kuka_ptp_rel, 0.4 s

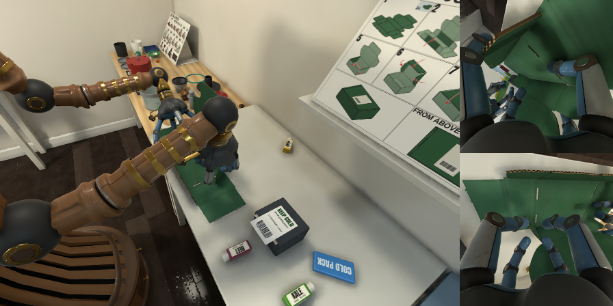R joints 18 18 -24 93 26 -102 -38, 677 -143 107, 7 32 -95, 62 72 29, 46, tips 0 -35 178, 30 0 178, 0 31 177, -32 0 178. L joints 14 13 -8 78 51 -92 -90, 650 102 47, 5 -75 -65, -6 65 -76, 71, tips 0 43 176, 112 0 176, 0 -48 179, -86 -3 179. Torso joints 512. Base. Camera 478 -599 651, 36 62 -70, 88 -47 3

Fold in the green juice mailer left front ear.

R: PTP_REL {A1 2.99, A2 -4.78, A3 -0.11, A4 7.93, A5 -13.19, A6 -8.71, A7 8.85}
R: GRIP(74.5)
R: SET_thumb({thumb_x 0.0, thumb_y -5.4, thumb_z 0.7})
R: SET_index({index_x 7.1, index_y 0.1, index_z 0.1})
R: SET_middle({middle_x -0.3, middle_y 6.8, middle_z 0.8})
R: SET_ring({ring_x -6.0, ring_y 0.0, ring_z 0.5})
L: PTP_REL {A1 -0.02, A2 0.06, A3 0.00, A4 -0.16, A5 -0.01, A6 0.07, A7 -0.03}
L: GRIP(94.0)
